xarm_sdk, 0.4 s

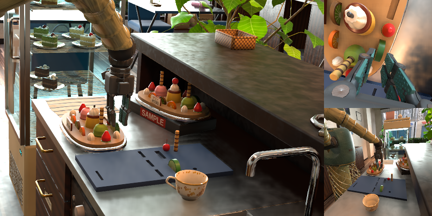R 681 -87 77, 0 0 -100, 98 21 0, 25. Base. Camera 466 -1686 657, 21 93 -31, 98 -19 8
arm.set_servo_cartesian([681.4, -87.3, 76.8, 180.0, -0.1, 102.3])
arm.set_gripper_position(192)
base.move(0.0, 0.0, 0.0)

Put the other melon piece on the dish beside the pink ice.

arm.set_servo_cartesian([711.6, -139.5, 97.7, 180.1, 0.0, 102.3])
